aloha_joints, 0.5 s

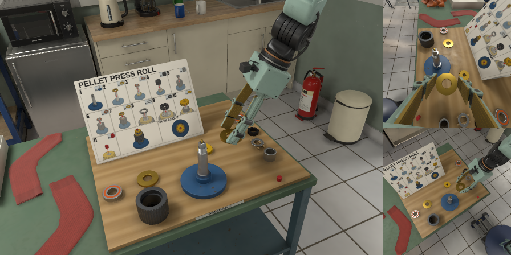R joints -7 45 116 74 26 42, 759 236 170, 13 45 -88, 97 -26 1, 71. Torso joints 262. Camera 84 617 719, 77 -28 -57, -38 -92 -5
[-0.123, 0.785, 2.017, 1.299, 0.462, 0.735, 0.40, 0.262]

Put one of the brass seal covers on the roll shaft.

[-0.238, 0.668, 2.029, 1.195, 0.446, 1.017, 0.35, 0.262]
